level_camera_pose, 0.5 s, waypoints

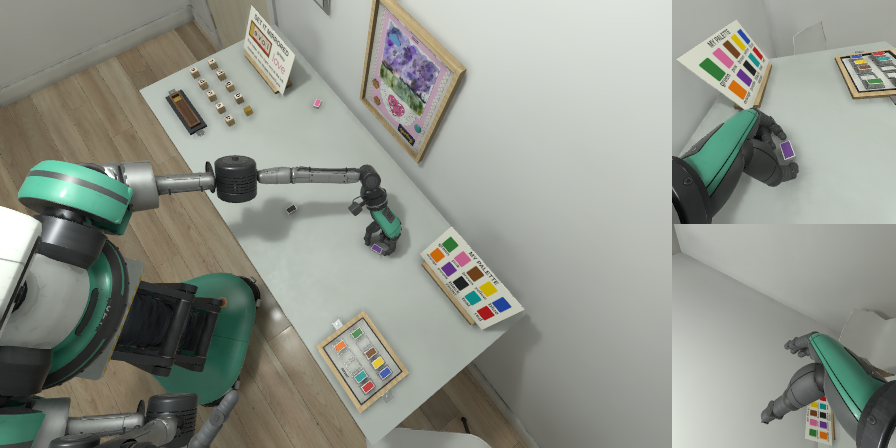R -69 446 -92, 79 -17 59, 61 13 -78, 96, tips 15 -12 123, 21 106 124, 4 106 125, -13 107 122, -28 104 102. L 146 987 297, -22 91 -36, -85 1 53, 26, tips 15 -19 124, 15 -75 125, 7 -43 74, -10 -40 66, -21 -39 59. Base. Camera 1004, 3 94 35, 100 -3 0
R483611227579483559561513422096t500500500i500500500m500500500r500500500l500500500 L537747324478591464415501553026t500500500i500500500m500500500r500500500l500500500 B500500500

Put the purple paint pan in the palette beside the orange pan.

Lt500501500
